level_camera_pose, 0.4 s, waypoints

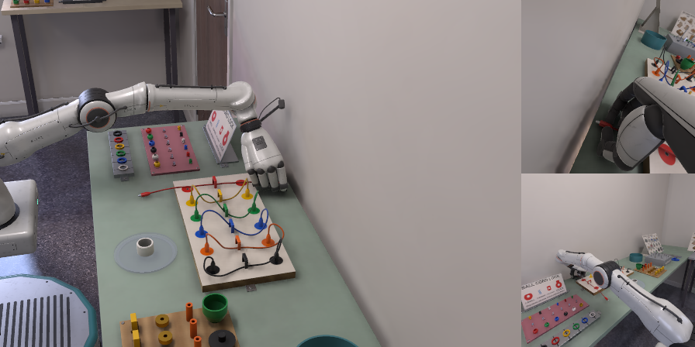R 96 1005 1526, 28 96 7, 26 0 -97, 0, tips 25 51 153, 27 79 156, 9 62 100, -14 57 90, -30 56 81. Base. Camera 1002, 2 53 85, 100 -4 0
R524751631528596507526500403000t500500500i500500500m500500500r500500500l500500500 B500500500

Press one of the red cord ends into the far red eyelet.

R524746632526596508530500405000t500504498i500496498m500500493r500501493l500502494
